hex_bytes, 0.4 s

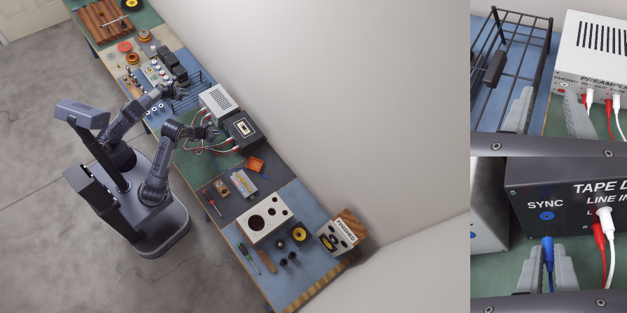R -37 1700 1010, 63 66 41, 54 0 -84, 12. L -238 1572 1219, 54 67 51, 69 0 -72, 33. Base. Camera 1779, 4 89 45, 100 -4 0

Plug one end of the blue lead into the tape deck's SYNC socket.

833809821800800800FFF800800800800800800B3E800800800
